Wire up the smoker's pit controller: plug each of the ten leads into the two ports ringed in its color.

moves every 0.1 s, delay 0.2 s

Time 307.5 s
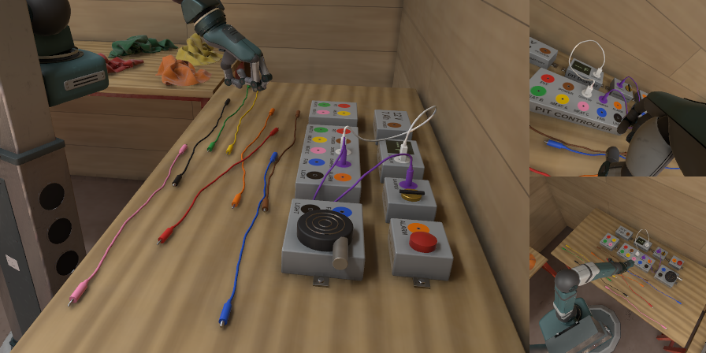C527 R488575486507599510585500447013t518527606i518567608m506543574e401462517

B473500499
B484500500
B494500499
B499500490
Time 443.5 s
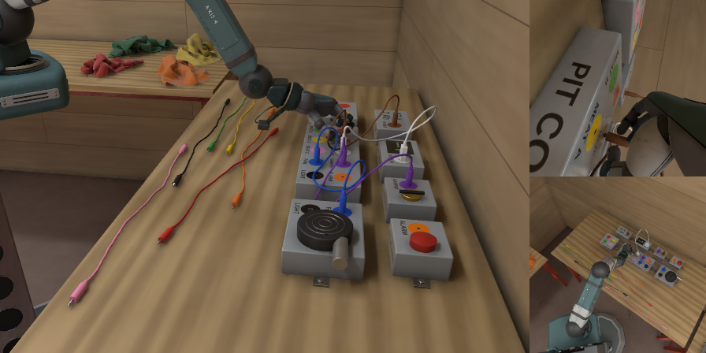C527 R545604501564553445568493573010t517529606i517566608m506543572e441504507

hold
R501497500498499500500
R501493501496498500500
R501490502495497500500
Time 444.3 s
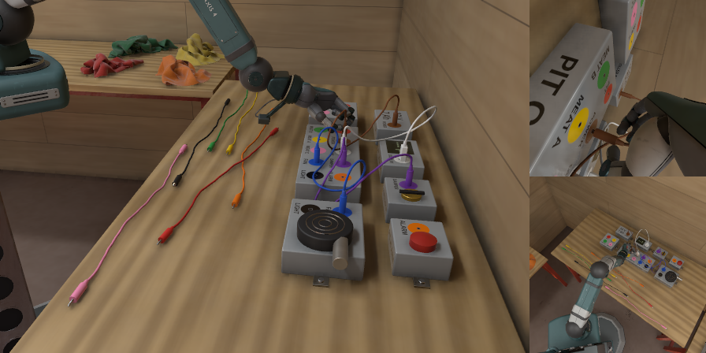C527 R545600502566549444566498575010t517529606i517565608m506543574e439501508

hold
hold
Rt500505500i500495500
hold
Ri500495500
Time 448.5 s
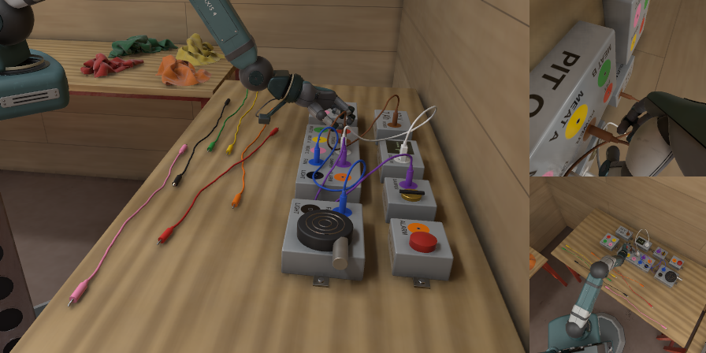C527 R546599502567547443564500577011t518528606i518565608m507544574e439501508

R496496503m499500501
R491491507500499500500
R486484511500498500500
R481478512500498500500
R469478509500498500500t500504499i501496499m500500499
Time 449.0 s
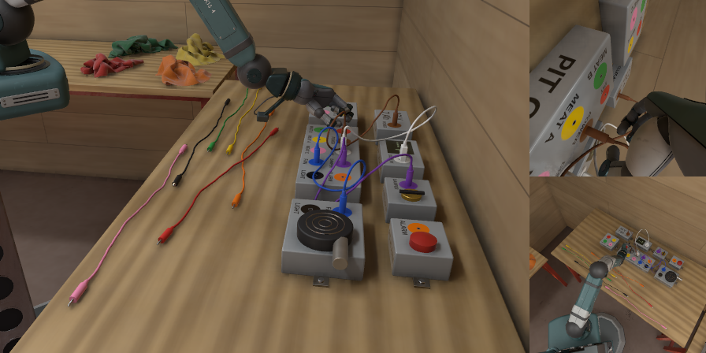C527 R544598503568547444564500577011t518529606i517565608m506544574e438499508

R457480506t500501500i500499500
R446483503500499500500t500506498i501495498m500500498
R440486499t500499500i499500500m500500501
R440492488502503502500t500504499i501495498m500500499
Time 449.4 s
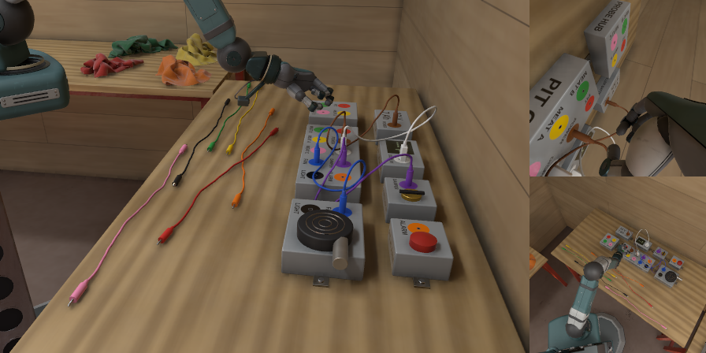C527 R531589507569547446562500579008t518531606i518563608m506544574e430487510

R444499476505507504500t500498501i500501501m500500501
R453506462508512506500
R461512451510516508500
R465515446511518508500
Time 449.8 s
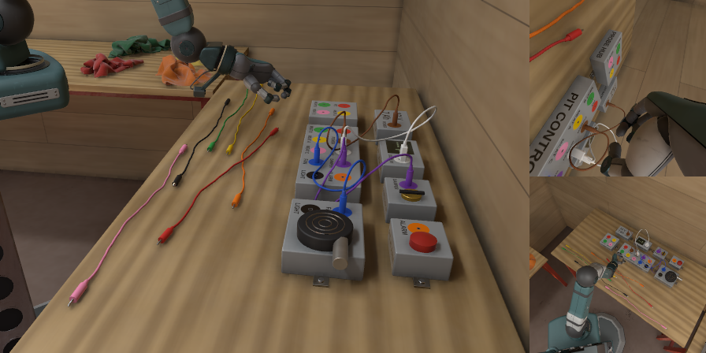C527 R507585503566551445565499576004t518533605i518561607m506543573e418475508

R465515445511519508500
R465515445511520507500
R464515445511521507500
R465515445511521506500
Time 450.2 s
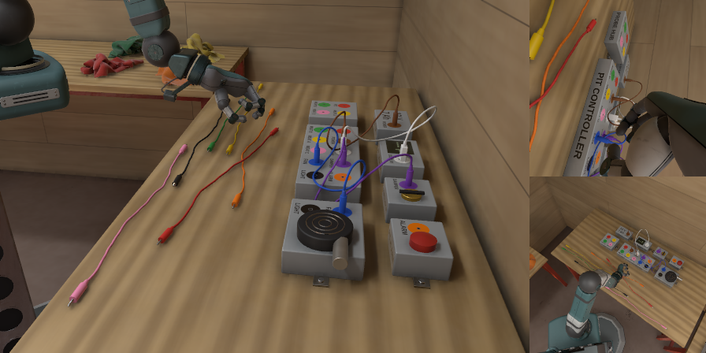C527 R491591483546565440581496559007t518531606i518563608m506543574e413472500

R464515444510522505500
R464515444510522504500
R464515444509522503500
R465515446509522503500
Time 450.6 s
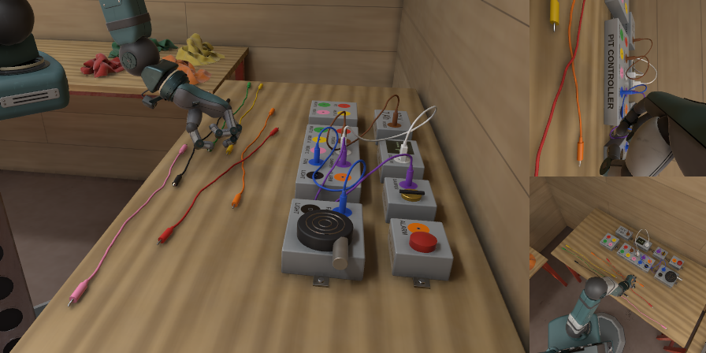C527 R475598462522578441595496531007t518531606i518563608m506543574e410472490

R466514449509521502500
R470512455508519502500
R474510461506516501500
R479508469504512501500
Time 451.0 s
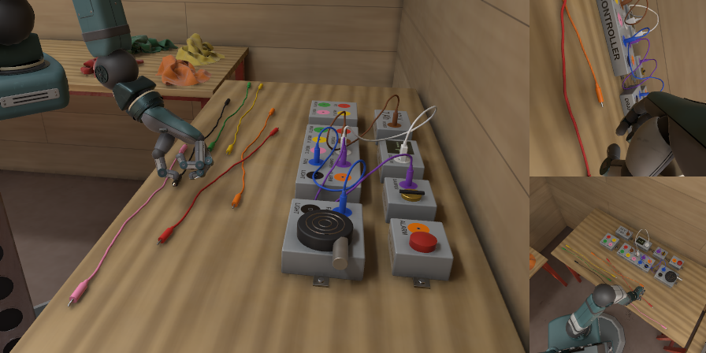C527 R461604441502586449600498501007t518531606i518563608m506543574e407474479

R484506477503509501500
R491503487502505500500
hold
hold
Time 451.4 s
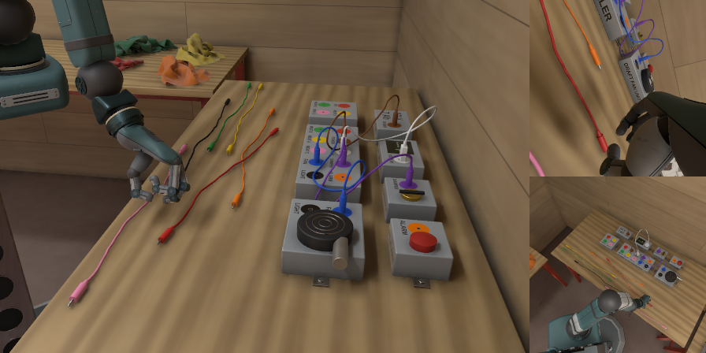C527 R452608428492590456598500482007t518531606i518563608m506543574e405476472

hold
hold
R504505495
R509510491500500500500
R513516488
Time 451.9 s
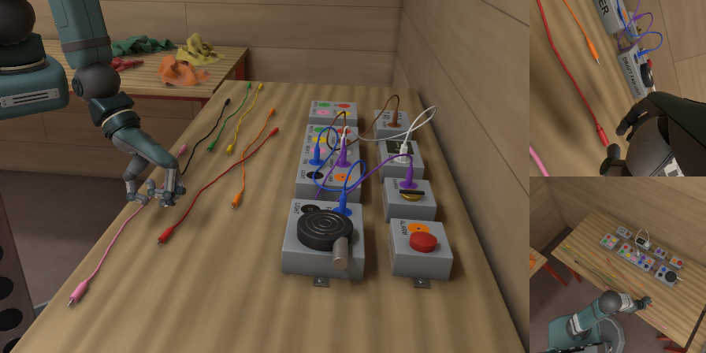C527 R451608427491590457598500480007t518531606i518563608m506543574e405476471

R513519487
R509520491
R505519496
R502514499
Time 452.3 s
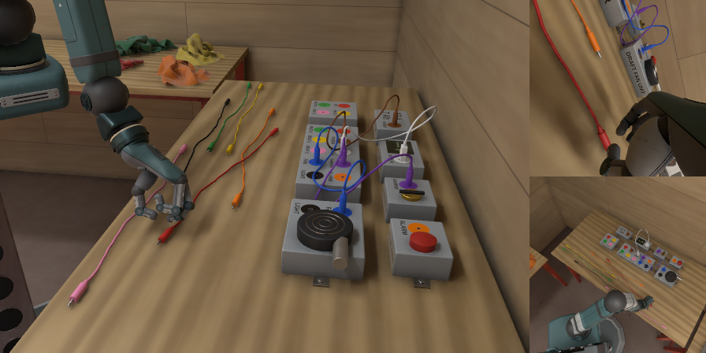C527 R455614423491590457598500480007t518531606i518563608m506543574e409482467

R501509500t500504500i500496500
R500504500t500502499i500498499
Rt500505498i500495498m500500497
Rt500507497i501493497
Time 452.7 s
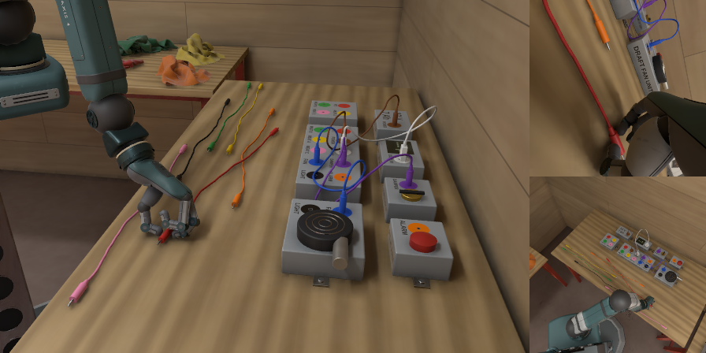C527 R457620421491590457598500480006t518531606i518562608m506543574e413487464

Rm500500497
Rt501506498i501494498m500500497
Rm500500497
R499501500497497501500t501506497m500500497
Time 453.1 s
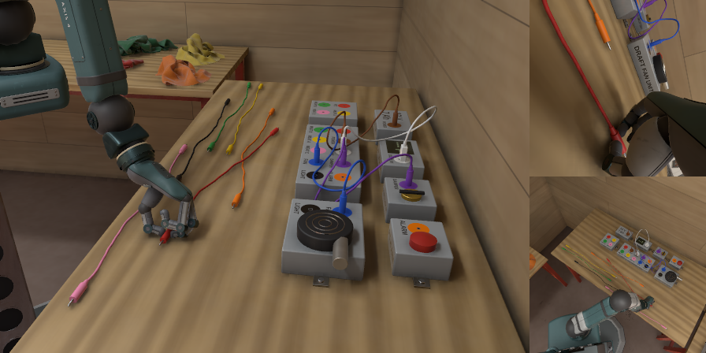C527 R457621421491590457598500480001t518536605i518559606m506543571e413487464

R499501500493494501500i501493497m500500497
R499501501489491501500t500507497m500500497
R500501501487490501500m500500497
R500502501485489501500
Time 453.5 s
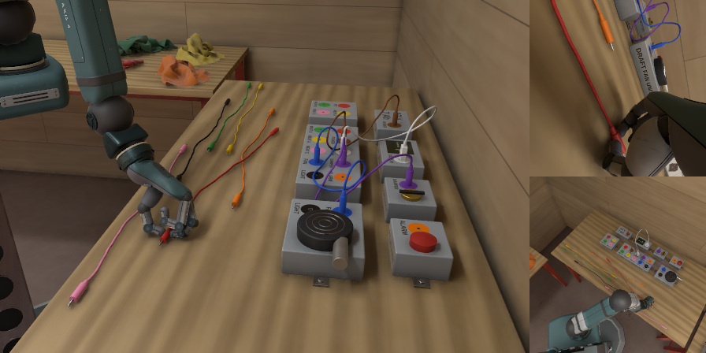C527 R457620421493588452599500484000t518536605i518559607m506543567e414488463

R500502501485489501500m500501498
R500502501487491501500
R500501500490493501500
R500500500494496501500
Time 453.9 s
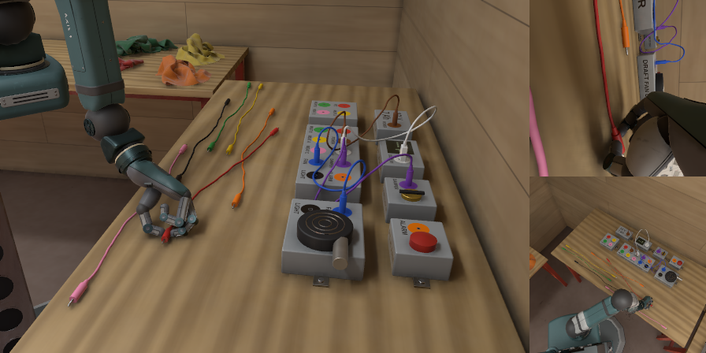C527 R457620421500576435600499499000t517536605i518559607m506544564e416491463

R500498499
R500494499
R499489500t501504498i501495498m500501499
R499483500t501502499i501497499
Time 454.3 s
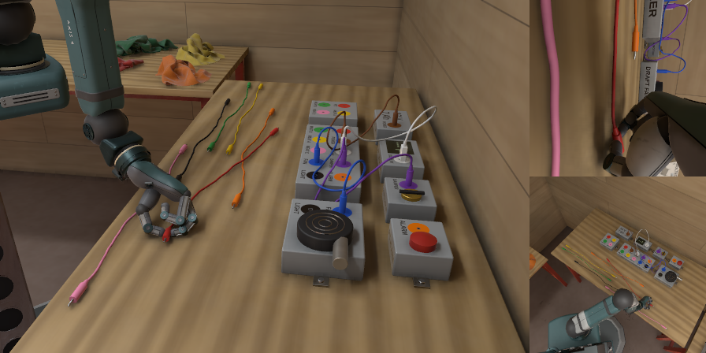C527 R457620421504570428600501506001t517536605i518559607m506544563e417492462

R500481500
R500487500i500497499m500500501
Rt500503499
hold
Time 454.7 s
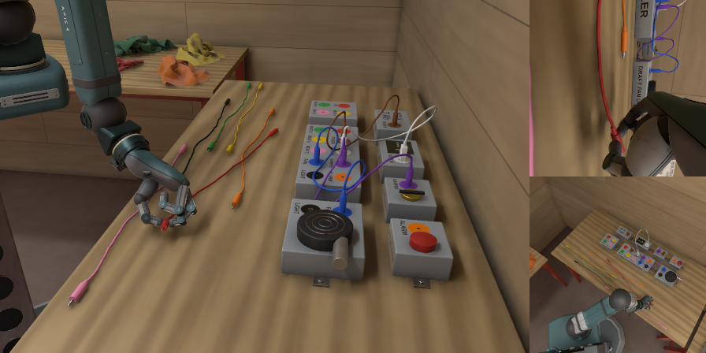C527 R457613421504570428600500506001t518536606i519559607m506545562e414487465

hold
R502489503
R504476506500499499500
R506463509501499499500
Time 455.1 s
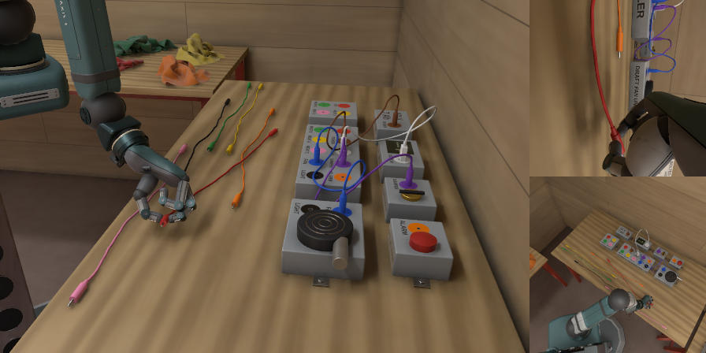C527 R457612421504570428600500506001t518536606i518558607m506545563e413486465

R508454511502499498500
R511445516502498498500
R515441522503497497500
R522451534505495496500i501496498
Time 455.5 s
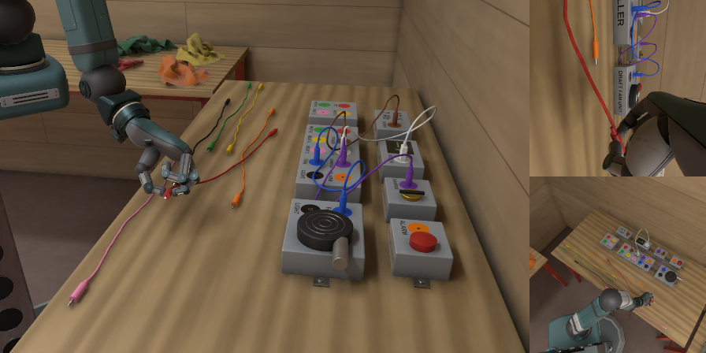C527 R460598424506571429600498507001t518536606i518559607m506545563e406475474

R530466544506494495500t501505498i501495498
R535482550508493495500
R538493555509492494500t501506497i501494497
R540498558509492494500t501507496i501493496m500500499
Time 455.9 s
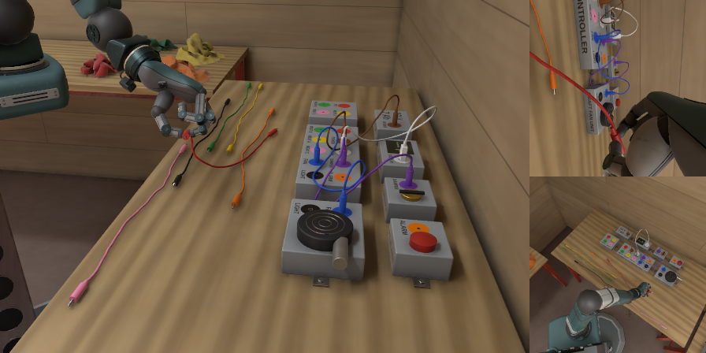C527 R468578438515574435599492514001t518535606i519558607m506545563e393463489

R541499558509492494500t501508496i501492496
R540498558510493495500
R540498559511493496500
R540498560511493496500
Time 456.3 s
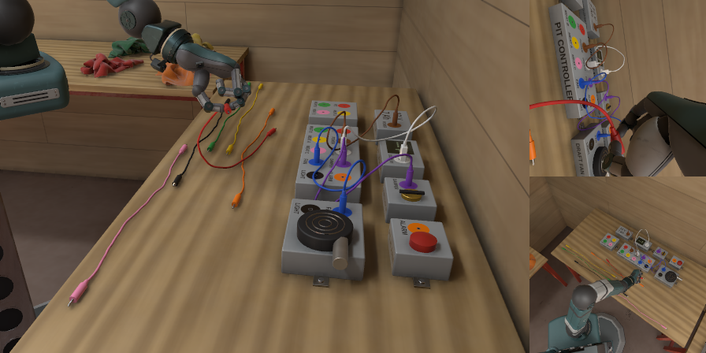C527 R484576461527580447596482523001t518536606i518558607m506545563e396463496

R540499559512495496500
R541498558516498496500
R541496557521502495500
R541495555526506495500
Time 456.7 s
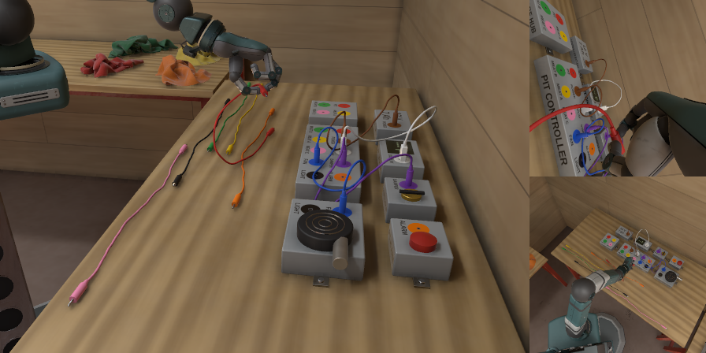C527 R501574485536586463592473528001t518535606i518558607m506545562e403466501

R540494552529508495500
R540494550530509496500
R539495549531509497500
R539496548531510497500
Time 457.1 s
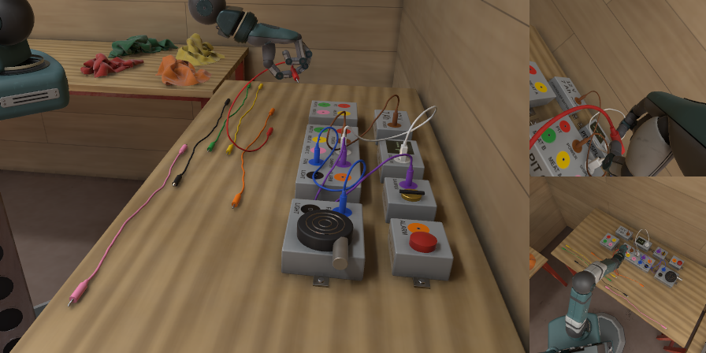C527 R518572508540591491592461509001t518535606i518558607m506545562e411470507

R539497546531510498500
R539497545531510499500
R538498544531510499500
R538500543531509500500
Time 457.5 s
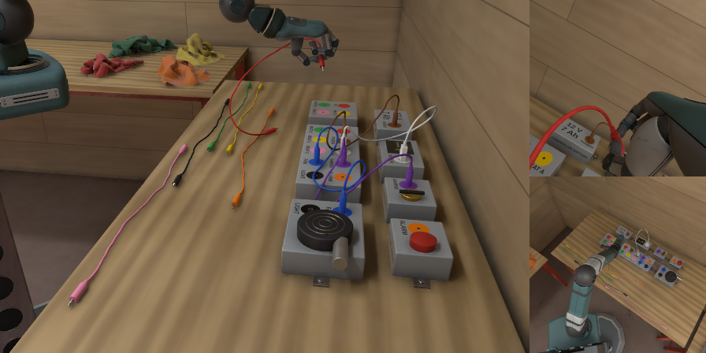C527 R534570529543587525590461479001t518535606i518558607m506545562e420477512

R537505540530509501500
R533525535527508501500
R526545528522507501500
R518554519516505500500
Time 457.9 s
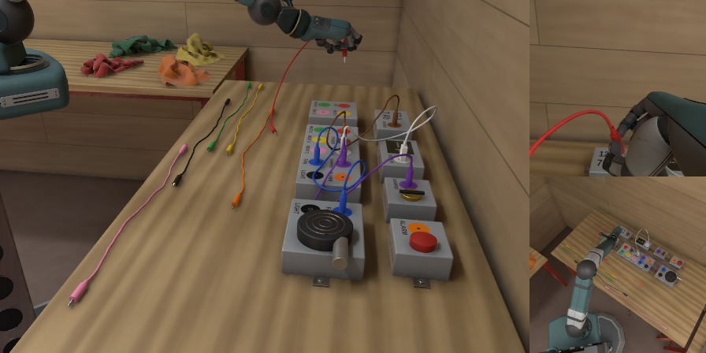C527 R550568548547569554586478453001t518535606i518558607m506545562e430488518

R511550511510503500500
R506541505506502500500
R504529503504501500500t500507497i501493497
R502515501t500504498i501496498
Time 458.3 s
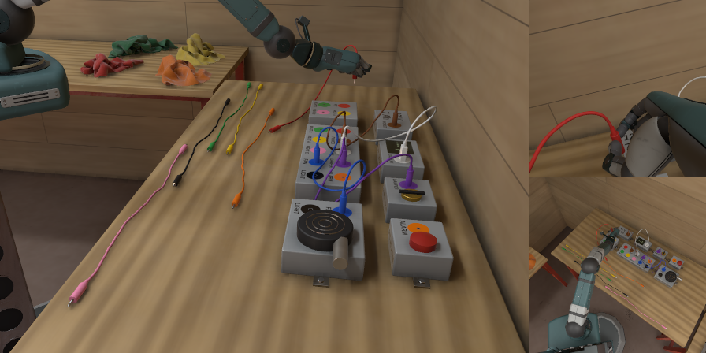C527 R558587558550556566582492444001t518535606i518558607m506545562e440506523

hold
Ri501497498m500500501
hold
hold
